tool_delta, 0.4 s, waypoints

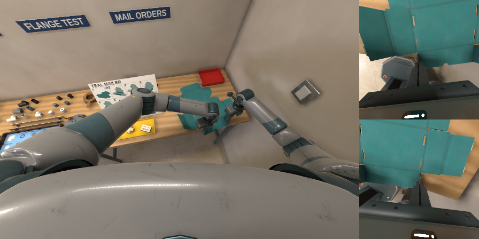R 355 785 407, 0 100 0, 92 0 40, 2. L 163 786 321, 0 100 1, 92 0 40, 2. Base. Head 1 63. Camera 832, 0 89 45, 100 0 0

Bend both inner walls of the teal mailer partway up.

R491422500500500514498 L518423500500499514498 B500500500
